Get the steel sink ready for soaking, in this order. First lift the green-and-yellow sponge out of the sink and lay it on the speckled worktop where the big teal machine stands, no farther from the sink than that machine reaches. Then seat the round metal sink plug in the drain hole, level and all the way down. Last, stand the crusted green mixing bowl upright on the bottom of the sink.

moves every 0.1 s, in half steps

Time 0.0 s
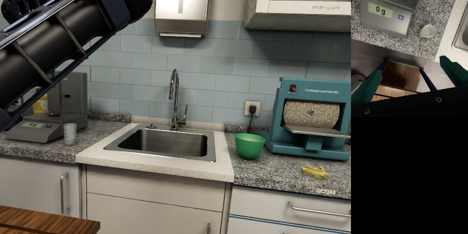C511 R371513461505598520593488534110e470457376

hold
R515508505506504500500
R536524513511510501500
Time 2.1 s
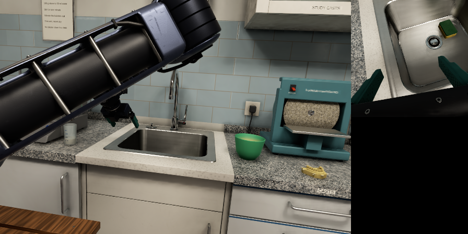C511 R453560493524573564596493472105e505478356

R631560566499506501500e532566515
R632558567496504501500e527564519
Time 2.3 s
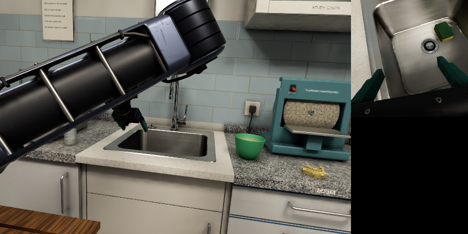C511 R461564497525573563595493471101e507483357

R631558569493502501500e523564523
R631558569493502501496e520566528
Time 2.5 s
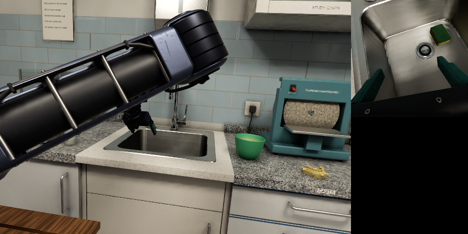C511 R470568502525574562595493470101e509488359

R630558571490502501500e515568532
R630556571490502501500e512572538
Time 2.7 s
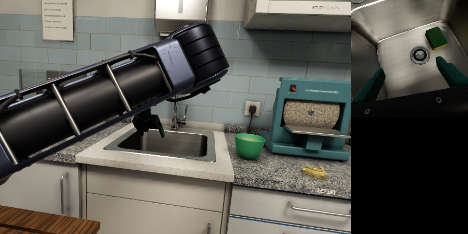C511 R483574508525576560595493470097e511493361

R630556571490500501500e509574540
R629556570490500501496e506578543
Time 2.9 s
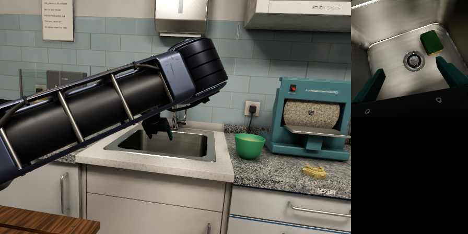C511 R492578514525578558595492470097e511498364

R631556569490500501500e503582548
R629556570490500501500e497586554
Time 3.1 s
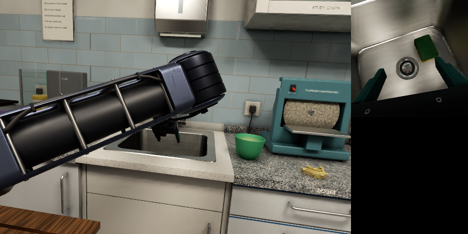C511 R502582519524580555595492470093e512504368

R618562566491500502500e492588558
R603574558491500502500e488590556
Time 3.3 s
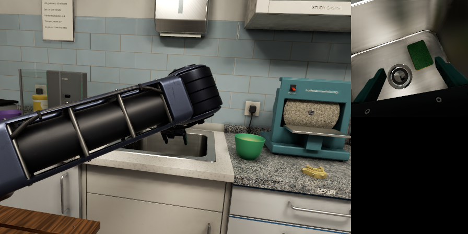C511 R512587525524581553595491470093e511511372

R574576544493500501500e487578549
R545572527494500500500e489562536
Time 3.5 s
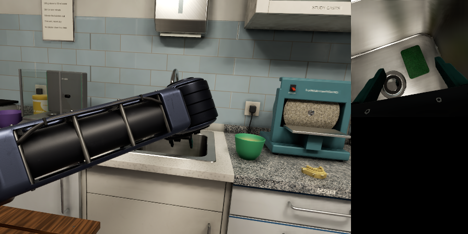C511 R519593529523583551595492471093e511518376

R520552514e493540522
R510532505
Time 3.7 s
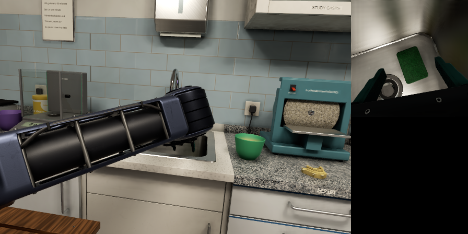C511 R521598530523583550595491471093e510522378

hold
hold
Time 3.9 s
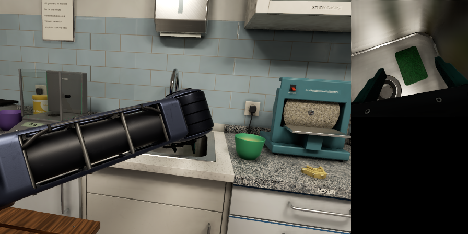C511 R522599530523583550595491471093e510523379

hold
hold
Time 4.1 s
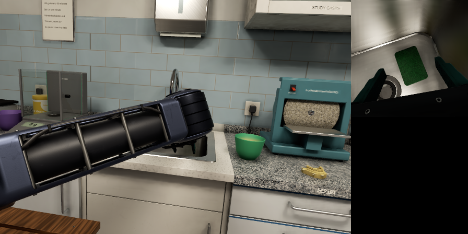C511 R522599530523583550595491471093e510523379

R501520504
R504540507
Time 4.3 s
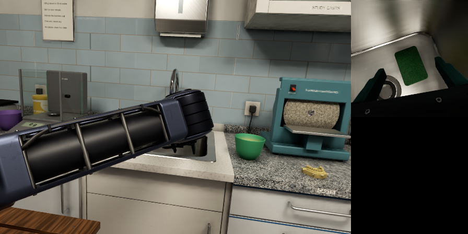C511 R522600531524583550595491471093e510523379

R506564513
R508574515e493550522
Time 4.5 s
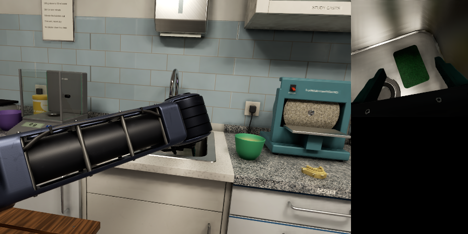C511 R522605532523583550595491471093e509525380

R509576516e493554522
R509576513e492554521
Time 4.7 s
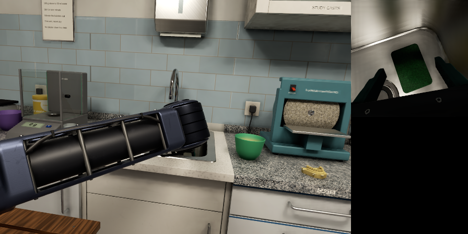C511 R523611533523583550595491471093e509529382

R509562510e492544518
R504548507e494532514
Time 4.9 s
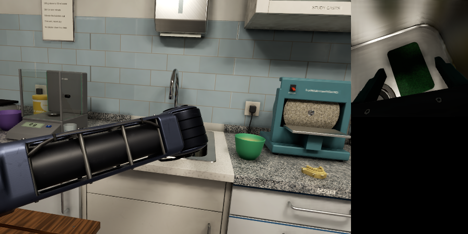C511 R524616534523583550595491471093e508533383

R502528506
hold
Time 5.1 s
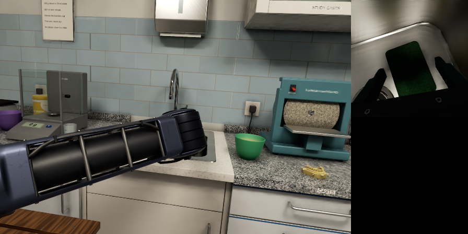C511 R524618534523583550595491471093e508535384

hold
R500502500500500500460
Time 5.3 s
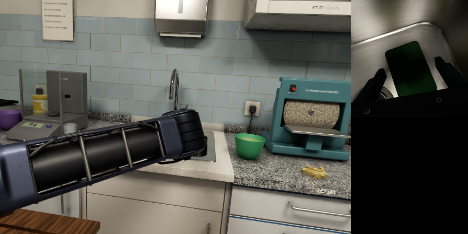C511 R524619534523583550595491471093e508536384

R500500500500500500460
R500500500500500500460
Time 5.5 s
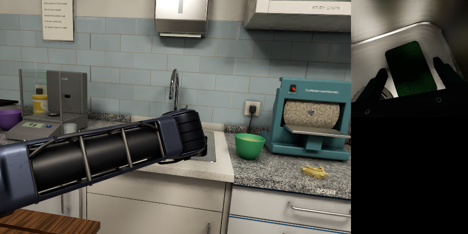C511 R524619534523583550595491471087e508536384

R500500500500500500461
hold
